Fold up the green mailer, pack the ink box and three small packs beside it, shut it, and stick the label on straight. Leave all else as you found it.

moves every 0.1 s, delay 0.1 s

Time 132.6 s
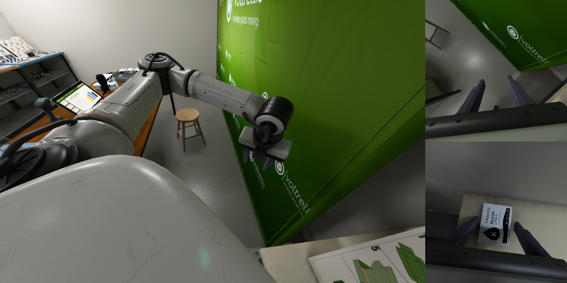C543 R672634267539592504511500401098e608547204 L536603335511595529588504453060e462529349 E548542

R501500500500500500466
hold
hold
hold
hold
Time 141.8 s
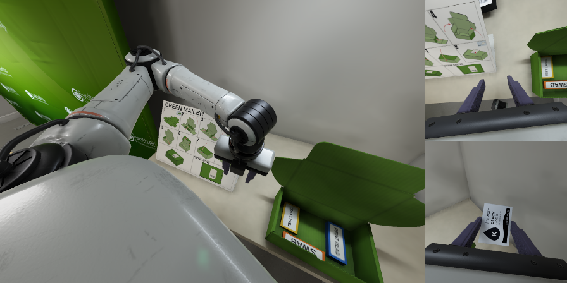C543 R641546268573566520528498404076e606504182 L517598319506596527592506461060e457526350 E548542

B529500507
B517500504
hold
hold
R477513489497495504500 B500500500
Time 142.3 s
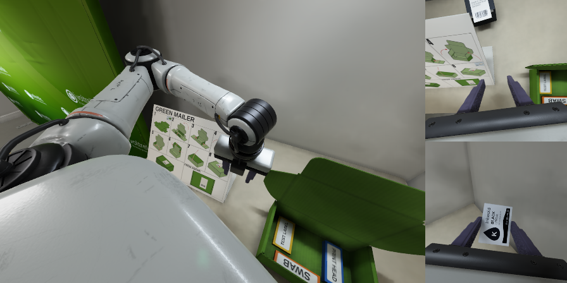C543 R641546268573566520528498404076e603504180 L517598319506596527592506461060e456526348 E548542

R457530481492491509500
R449536478488491512500e501503491
R446535479486492514500e499498501
R444534483485493513500
R444536487485494512500
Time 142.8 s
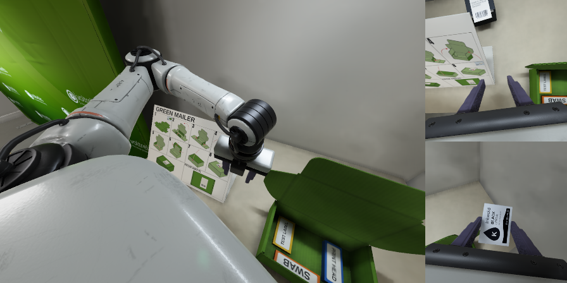C543 R620560259558579518542490410076e604505176 L517598319506596528592506461060e456526349 E548542

R446538495487494511500
R448540502491493510500
R451542511495490508500e500507533
R456543519498488507500e500511534
R461544526502485507500e502519530
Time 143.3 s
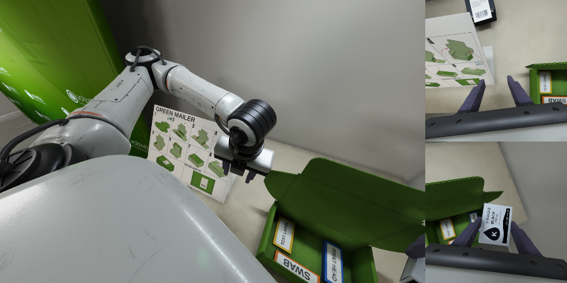C543 R589583259541591508558481421076e605508196 L517598319506596528592506461060e456526349 E548542

R466545532507481507500e504526522
R470545537510477507500e507531512
R474542536511476507500e508532504
R484525523508484505500
R495508508
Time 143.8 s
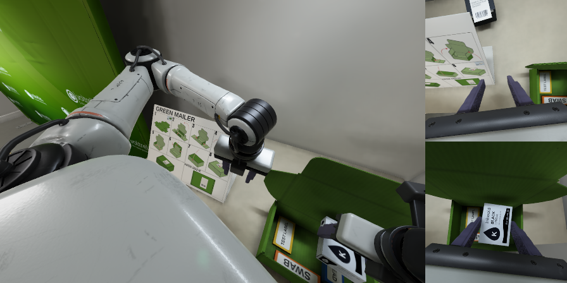C543 R573605275523593530583497444076e607521203 L517598319506596528592506461060e456526349 E548542

R500500501501499500500
hold
R501502501
R502517502
R503533504
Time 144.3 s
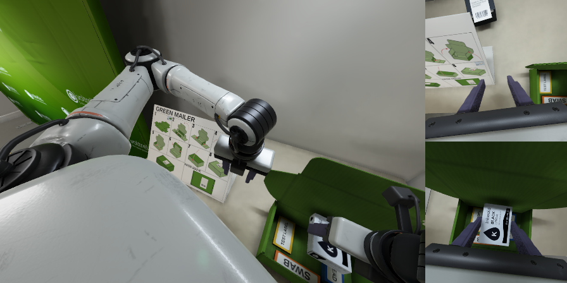C543 R572608278520592534586500449076e608523202 L517598319506596528592506461060e456526349 E548542

R503538504
R503535503e500520507
R502530502500499500500e498516508
R501526502
R500521501
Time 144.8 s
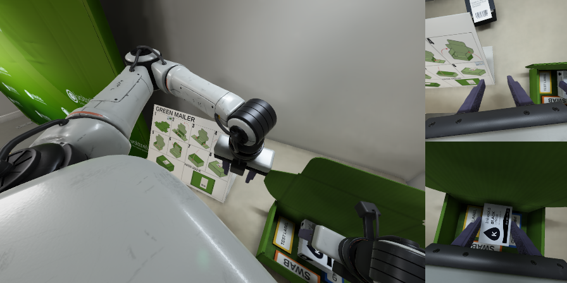C543 R574626279520592534586500449076e608534207 L517598319506596528592506461060e456526349 E548542

R500516500
R500509499
hold
hold
hold
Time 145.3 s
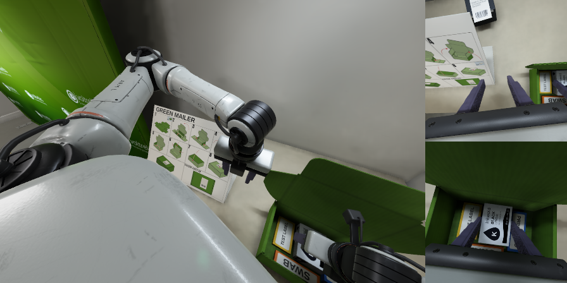C543 R574634280520592534586500449076e607540208 L517598319506596528592506461060e456527349 E548542

R500499501500500500510
R500499501500500500506
hold
hold
R500498499
R500488499
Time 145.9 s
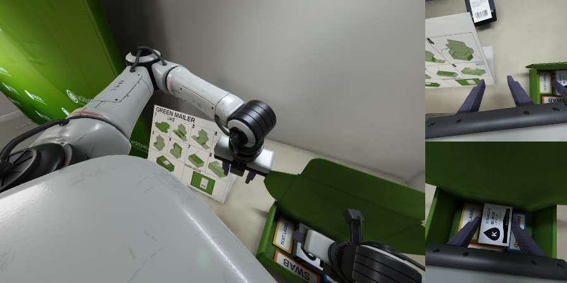C543 R574634280520592534586500449082e607540208 L517598319506596528592506461060e456527349 E548542

R500476500
R500464500e500475496
R500455500e499469494
R500450500e499467490
R500452500
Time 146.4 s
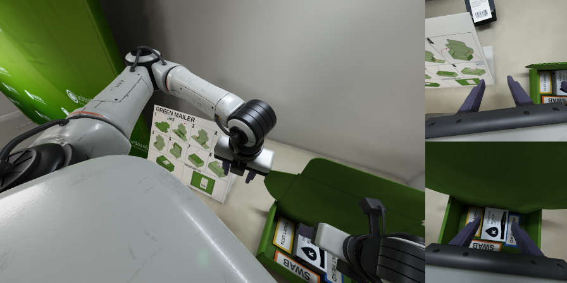C543 R574618280520592534586500449082e608529205 L517598319506596528592506461060e456526349 E548542

R499470500
R500490500
hold
hold
hold
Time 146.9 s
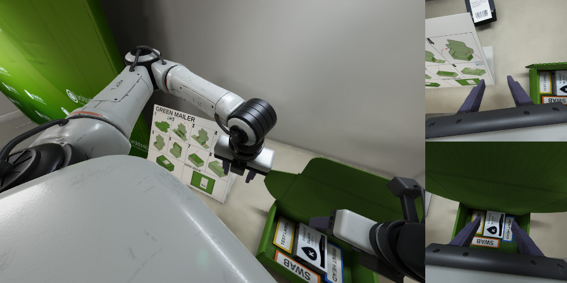C543 R573604280520592534586500449082e607521202 L517598319506596528592506461060e456526349 E548542

hold
B500500505
B500500517
B500500529
R499500501 B500500531
B500500521
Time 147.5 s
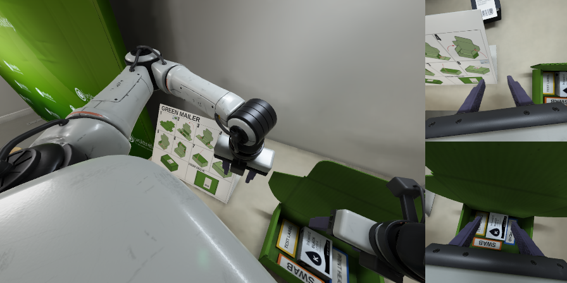C543 R573604280520592534586500449082e607521202 L517598319506596528592506461060e456526349 E548542

hold
R501500499
hold
hold
R501497497498501501468 L502500501499498499516
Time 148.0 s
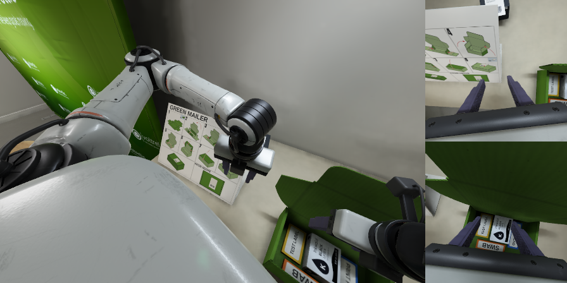C543 R573604280520592534586500449082e607521202 L517598319506596528592506461060e456526349 E548542

R508481482486505504500e498491498 L516497506496488493500
R514463467473510507500 L532494511493477487500
R515452460468515509500 L541491512491472485500
R517448459468519508500 L544490510489470484500
R522448461471525506500 L546487509488470485500
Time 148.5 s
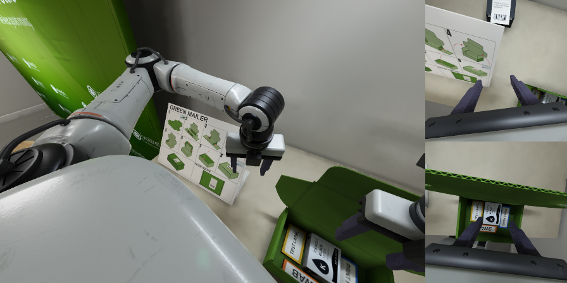C543 R579591268514599500579489439061e605514202 L529595323513597521599489489076e456527349 E548542

R526451464476530504500e487472503 L547483509488470486500
R532459465484534503500e487465488 L546477509486470488500
R536466466492537503500e494475473 L542471509484471489500
R536476467498538507500e505495462 L534468504481472490500
R534486469502537511500e511509458 L525470499480474490500
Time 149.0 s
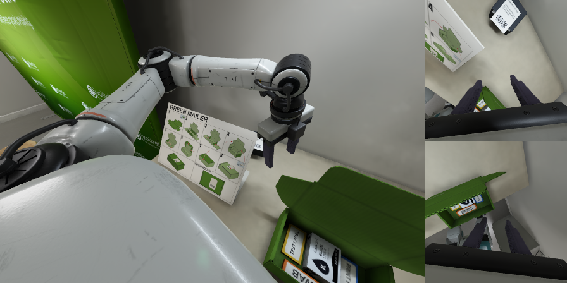C543 R594567248491593464537470412050e601500197 L553584328528596508583472549076e464527348 E548542

R529496482505535513500 L515486495484479491500
R523502499508534513500 L506506493489486493500
R519508520512534513500 L501528495496493494500
R516513537515533512500 L499544499503498495500e487517503
R513517549517530510500 L499551499506500495500e490517502
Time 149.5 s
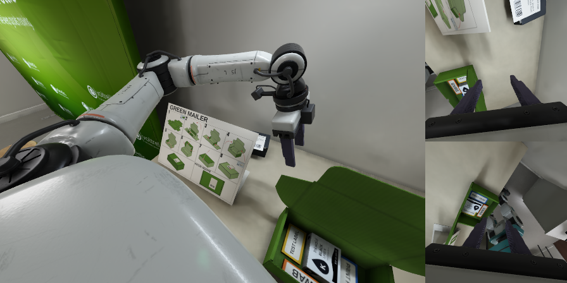C543 R610566246450586502472486405050e607512179 L560585326542591497556477579076e460533349 E548542

R508520553517527508500e507527488 L498549499506500495500
R496524545512518505500e506526491 L498531499
R482527532507508502500 L499511500
R474528525503503500500
R473528521
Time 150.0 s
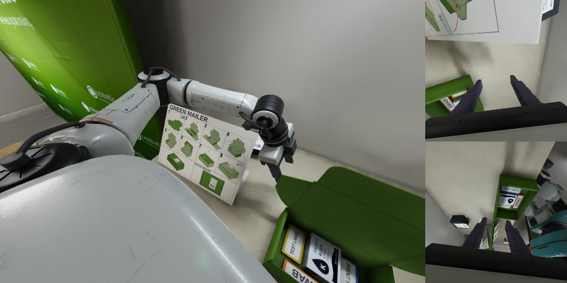C543 R609577267447577536443499418050e610522176 L560602325546589503555469578076e458538349 E548542

R481518513
R492506505
hold
hold
R500500500500500500460
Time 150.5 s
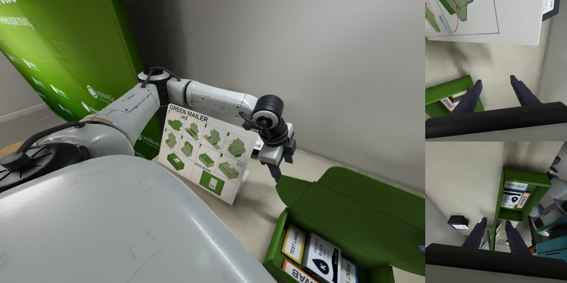C543 R601584273447577537442500419050e610524178 L560602326546589503555469578076e458538349 E548542

R500500500500500500460
R500500500500500500460
hold
R500500500500500500473
hold
hold
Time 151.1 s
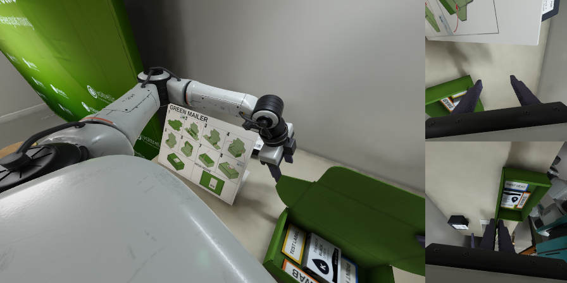C543 R601584273447577537442500419010e610524178 L560602326546589503555469578076e458538349 E548542

hold
L500500499
L497500494
L494500488
L493501484499500501500
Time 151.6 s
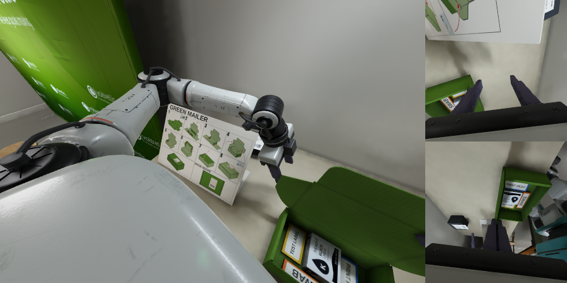C543 R601584273447577537442500418002e610524178 L559602324546589503555469578076e458538349 E548542

L494502483497500502500
L495502483495500503500
L495502481493500503500
L498502479491501502500
L500503478490501501500
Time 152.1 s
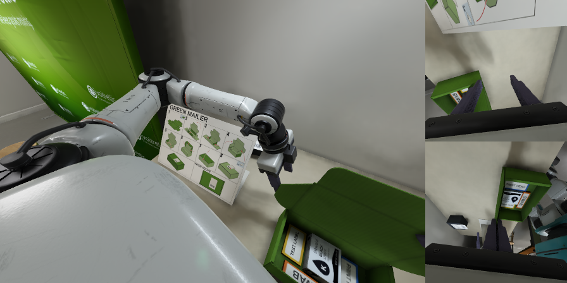C543 R601584273447577536443499418002e610524178 L556603315543590495556478580076e459539349 E548542

L505504477488501500500
L509504475486501498500
L515504476486501496500
L519503478487500494500
L522502480488500492500
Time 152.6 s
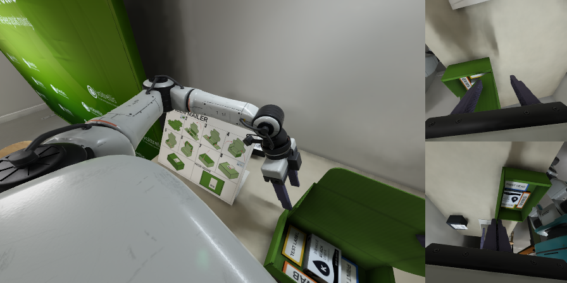C543 R601584273447577536443499418002e610524178 L559605303544586475558494581076e460544349 E548542

L523502483489500492500
L515502490493500494500
L506500496
hold
hold
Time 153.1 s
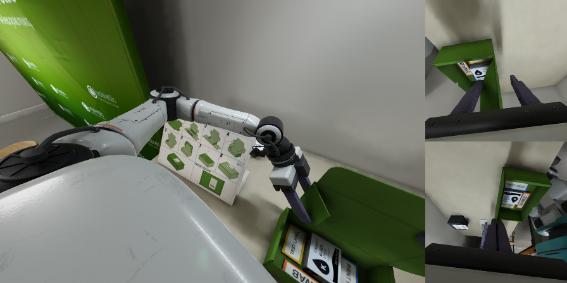C543 R601584273447577537442500418002e610524178 L568605296552576462558500581076e462550348 E548542

L500500501500499500460
L500500501500499500460
L500500501500500500460
hold
L500500500
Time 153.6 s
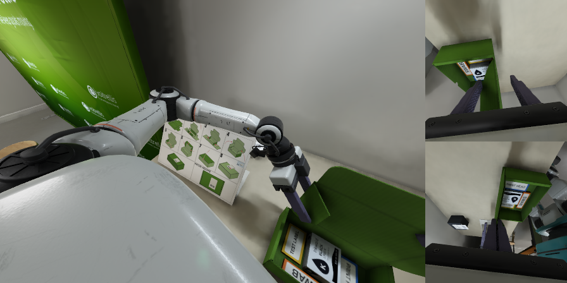C543 R601584273448577538442500419002e610524178 L568605296552576462558500581058e462550348 E548542

R500500499500499500500 L500500501500500500460
L500501501500500500470
hold
hold
hold
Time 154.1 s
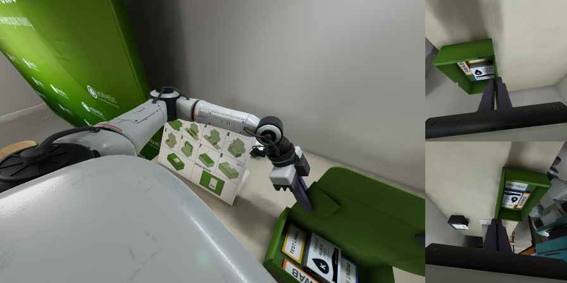C543 R601584273447577537442500418002e610524178 L568605296553576462558500581008e462550348 E548542

hold
L499500499501499500497
L498500497
hold
hold
hold
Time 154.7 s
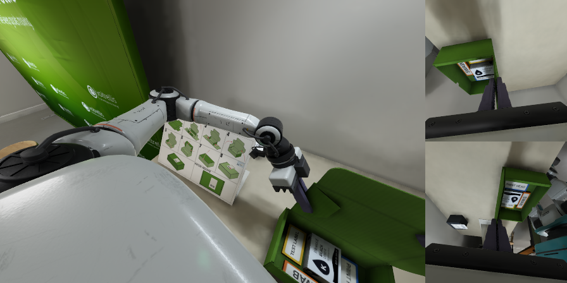C543 R601584273447577536443500418002e610524178 L567605296553576463558500581007e462550348 E548542

R501500500500501500540
R501500500500501500540
R501500500500502500540
R500500500500502500540
R499500500500500500540
R500500500500500500534
hold
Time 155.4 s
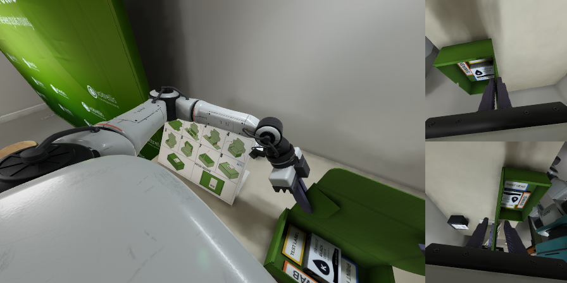C543 R601584273447577537442500418042e610524178 L567605296553576463558500581007e462550348 E548542

hold
hold
hold
hold
hold
R507493495
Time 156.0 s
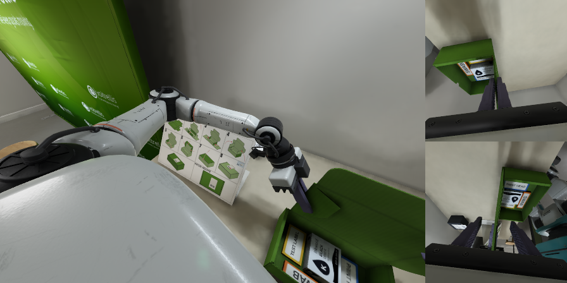C543 R601584273447577537442500419076e610524178 L567605296553576463558500581007e462550348 E548542

R522477485500499500500
R535468481500499498500
R541471486498500494500e497485506
R543482500497500486500e497481518
R545497519495501477500e496481530
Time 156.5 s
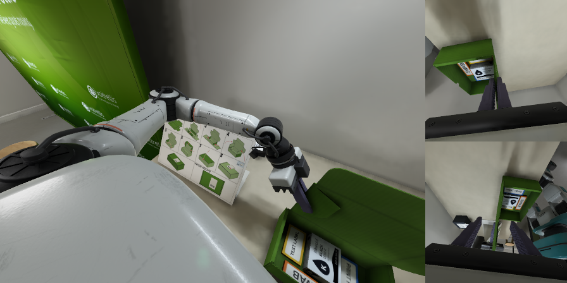C543 R615573267450579537442502418076e610521177 L567605296553576463558500581007e462550348 E548542

R541515525496502476500e497489527
R528534518500501481500e500502507
R516549507505501487500e504514488
R508555500508501491500e505519478
R502550496507500494500
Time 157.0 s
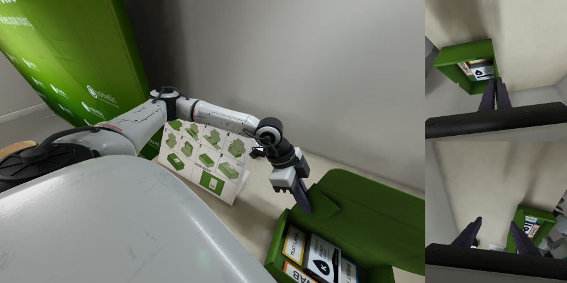C543 R632584275481591536444520419076e609519184 L567605296553576463558500581007e462550348 E548542

R495537491505500496500
R490522488
R488511487500500500500
R486506488497500503500
R485504489495500505500
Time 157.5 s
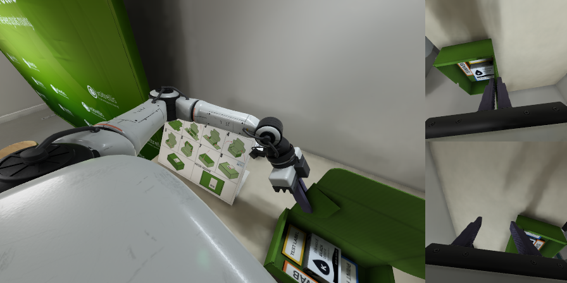C543 R630601270486589543446530421076e610525173 L567605296553576463558499581007e462550348 E548542

R482504490495500506500
R480503492496499508500
R478503495496499510500
R475504499496499513500
R472504504498499514500
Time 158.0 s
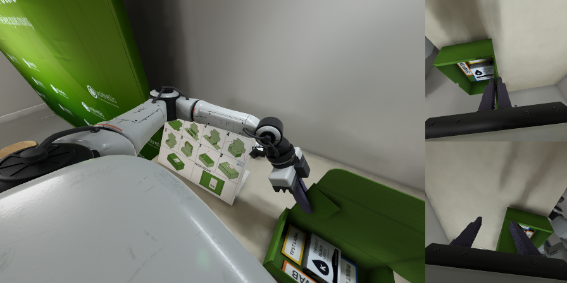C543 R619604265472590534444514418076e610527174 L567605296552577463559499581007e462550348 E548542

R472503509500499514500e502508511
R473502513502500514500e502509511
R474502516504500514500e502513510
R480502515504500511500e501512507
R490501508502501506500e501507505
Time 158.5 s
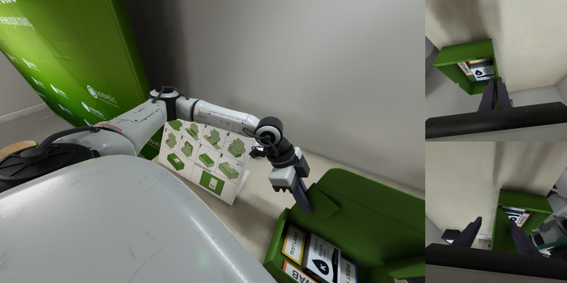C543 R606605269451580535443501418076e611531178 L567605296552577463558500581007e462550348 E548542

Re500501500
hold
R500500500501500500500
R500500500
hold
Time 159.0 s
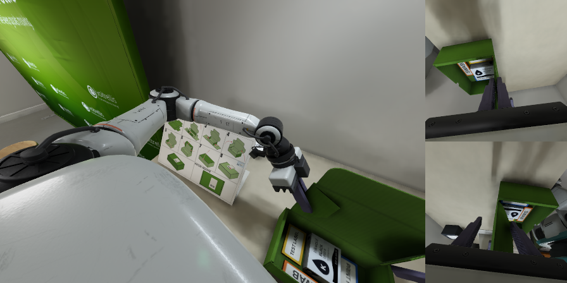C543 R603605271447577537443500418076e611533179 L567605296553577463558500581007e462550348 E548542

R500500501500500500460
R500500501500500500460
R500500500500500500460
hold
R501500501500501500460
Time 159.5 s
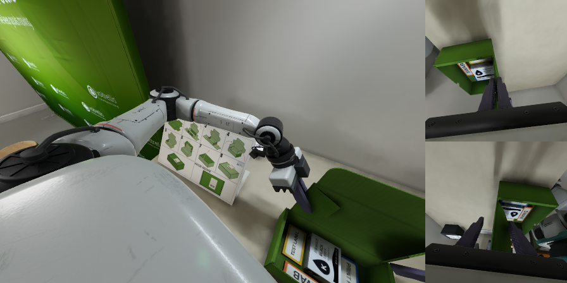C543 R603605271447577536444500417055e611533180 L567605296553577463558500582007e462550348 E548542

R501500501500501500461
hold
hold
hold
hold
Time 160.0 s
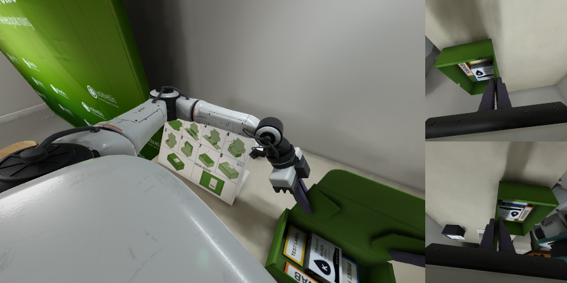C543 R603605271447577536443500418008e611533180 L567605295553577463558499582007e462550348 E548542

hold
hold
R500500500
R499500499
R498500498
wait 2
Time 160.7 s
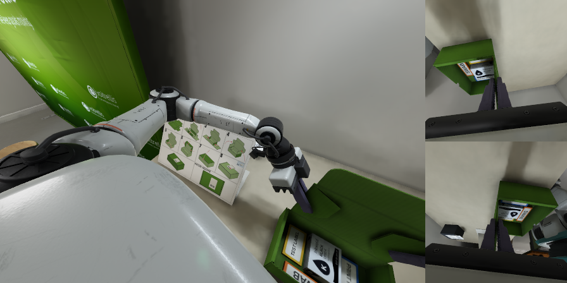C543 R603605271447577536444500417007e611533179 L567605296553577463558499581007e462550348 E548542

hold
L500500500499499500540
L500500500499499500540
L500500500500499500540
L500500500500500500540
L500500500500500500540
L500500500499500500529
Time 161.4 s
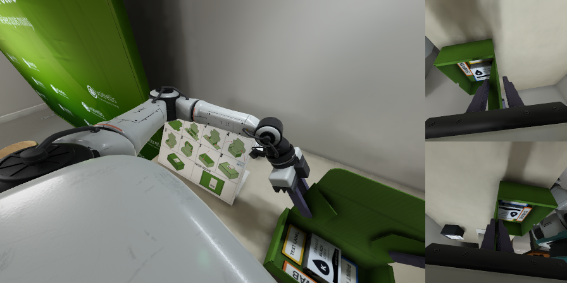C543 R603605271447577536443500418007e611533179 L567605296552577463558499581047e462550348 E548542

hold
L501500501500499500500
hold
hold
L497490503
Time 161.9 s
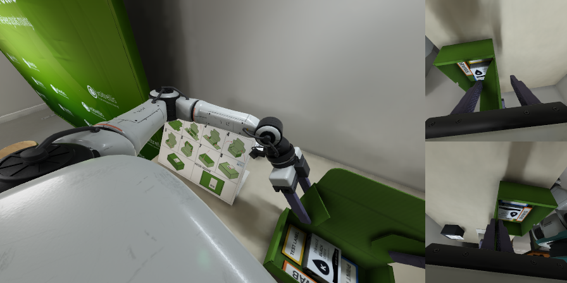C543 R603605271447577536443500418007e611533179 L567605296553576463558500582076e462550348 E548542

L490468509
L487451516502500500500e485475504
L488447523505500501500e489469503
L492449527508500502500
L497451531512499502500
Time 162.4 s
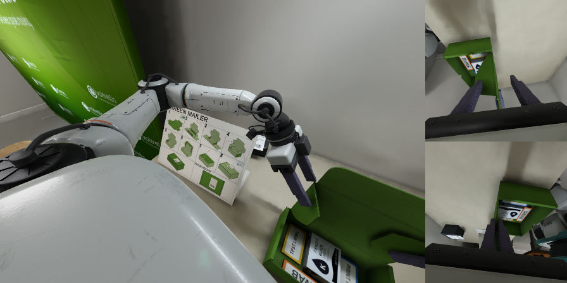C543 R603605271447577537443500418007e611533179 L563587302553578466558497582076e456541349 E548542

L507455531515498502500
L520459525517498502500
L533464517518498501500
L542470507519497500500
L544478494519496501500
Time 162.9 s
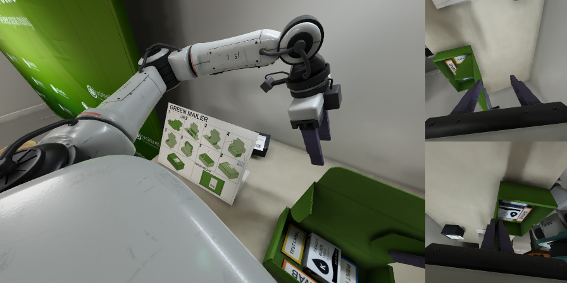C543 R602605271447577537443500418007e611533179 L572562317551586493555474579076e473522345 E548542

L542487479519495502500
L540493468518494502500e558469460
L538496463517494502500
L531499461515495501500
L519504460510497501500
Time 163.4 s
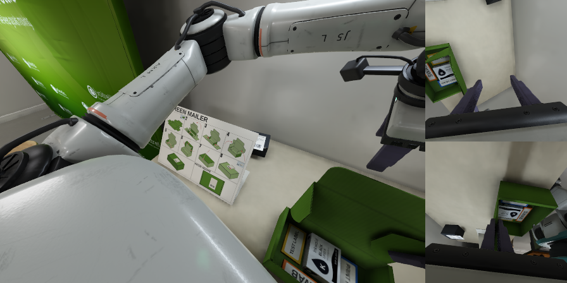C543 R602605271447577537443500418007e611533179 L594556303545585526550451572076e503508323 E548542

L508508461504498500500
L500511463
L495514468
L491517474
L491519480
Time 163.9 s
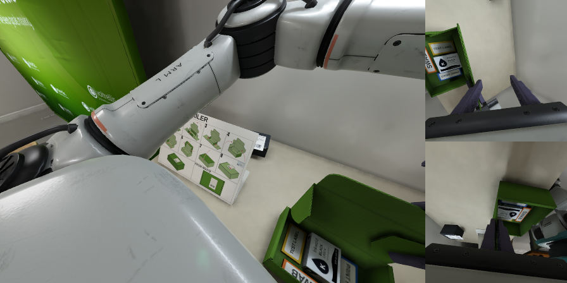C543 R602606270447577536444500417007e612533179 L595561284544583533548447570075e512507313 E548542

L492520486
L494522490
L496526493
R501500502 L498523496
L500514498
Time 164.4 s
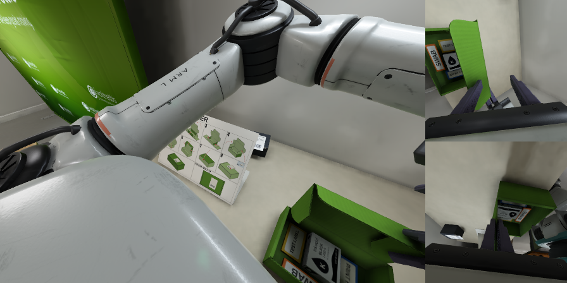C543 R603606270447577536444500417007e612533179 L592569278544584533548447570075e513509313 E548542

hold
hold
R500500501500501500540
R500500501500501500540
R500500501500501501540
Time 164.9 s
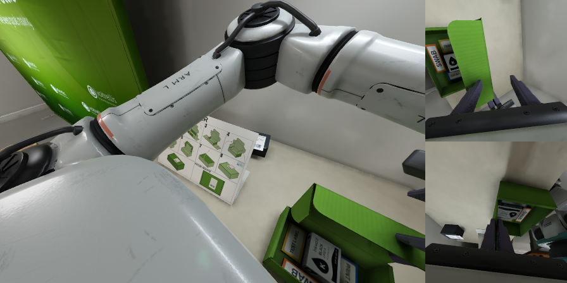C543 R602606270447577537444501417007e612533179 L591572277544584533548447570076e513510313 E548542

R501500501500501501540
R501500500500500500532
hold
R500500501
hold
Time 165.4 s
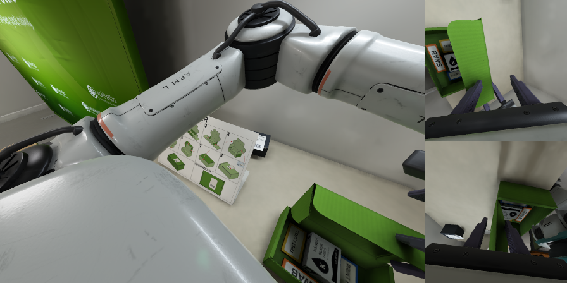C543 R603605270447577537443500418055e612533179 L591572277544584533549447570076e513510312 E548542

R501499499
R513486492
R527470485
R534466485
R535472491
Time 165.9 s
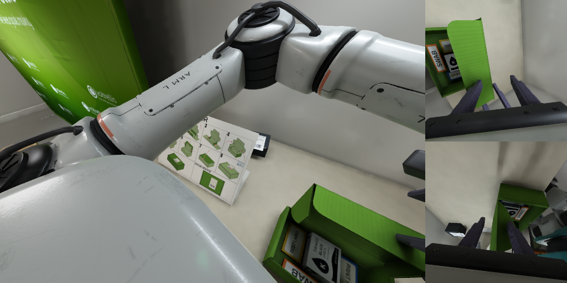C543 R610597266447577537443501418060e611531177 L591572277544584533549447570076e513510312 E548542

R535487508499500500500
R535502524
R523508523
R509506511
hold
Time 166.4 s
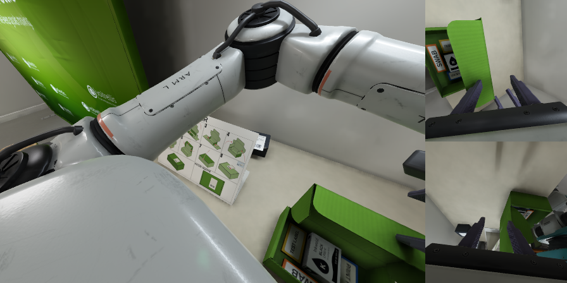C543 R626593272447576536443500418060e611533192 L591572277544584532549447570076e513510312 E548542

hold
hold
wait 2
R501501501
hold
hold
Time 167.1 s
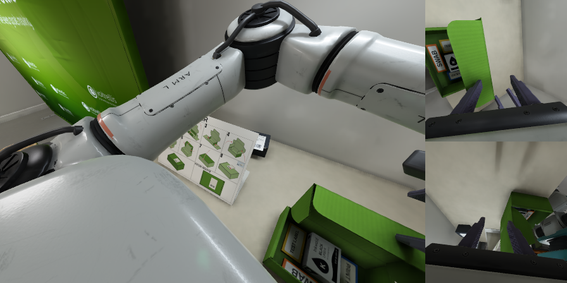C543 R626593273447577537443500418060e611533193 L591572277544584533549447570076e513510312 E548542

hold
R488518509503499505460e501520503
R476535518507498510460e499540508
R472543520508498512460e496544512
R473540519507498511500e492540515
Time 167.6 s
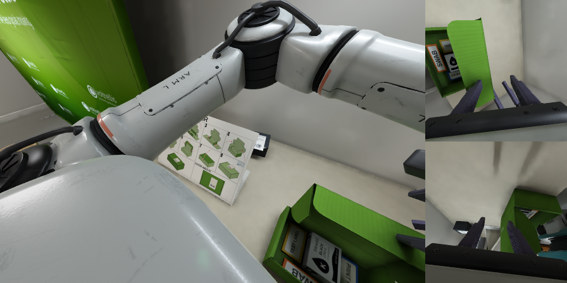C543 R618605279438567541445500416060e610546197 L591572277544584533549447570076e513510312 E548542

R473536514505499508500e493535508
R476532509503499505460
R478528504502500502476
R479526502 L501503500
R481523499 L499506498500501500500
